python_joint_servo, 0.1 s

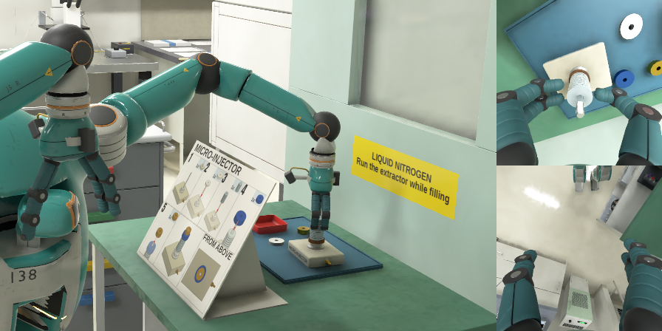R joints 107 56 -51 110 116 -111 -5, 354 -114 326, 0 0 -100, 0 100 0, 126, tips 0 -75 146, 12 74 147, -12 74 147. L joints 78 114 -98 82 -65 67 103, 284 680 88, -1 0 -100, -58 81 0, 40, tips 0 29 130, 12 -28 131, -12 -28 131. Torso joints 476. Base. Camera 1189 -831 696, -57 78 -26, 80 60 3
right.servo_j([1.861, 0.982, -0.883, 1.927, 2.024, -1.936, -0.080])
right.gripper.move(0.126)
right.move_thumb(0.000, -0.075, 0.146)
right.move_index(0.012, 0.074, 0.147)
right.move_middle(-0.012, 0.074, 0.147)
left.servo_j([1.370, 1.996, -1.718, 1.424, -1.129, 1.174, 1.798])
left.gripper.move(0.040)
left.move_thumb(0.000, 0.029, 0.130)
left.move_index(0.012, -0.028, 0.131)
left.move_middle(-0.012, -0.028, 0.131)
torso.move(0.476)
base.move(0.000, 0.000, 0.000)

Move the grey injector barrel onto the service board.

left.servo_j([1.370, 1.997, -1.718, 1.425, -1.129, 1.174, 1.798])
left.gripper.move(0.031)
left.move_thumb(0.000, 0.024, 0.130)
left.move_index(0.012, -0.023, 0.131)
left.move_middle(-0.012, -0.023, 0.131)
